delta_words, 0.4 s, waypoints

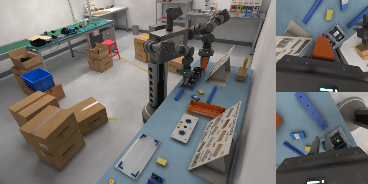R 368 826 1293, 0 100 0, -53 0 85, 18. L 535 687 1371, 0 100 -1, -100 0 4, 42. Base. Camera 931, -3 57 82, 100 6 0

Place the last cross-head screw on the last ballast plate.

R left 62 up 1 near 63 L left 54 down 14 away 62 cw 7 close 10 B500500500
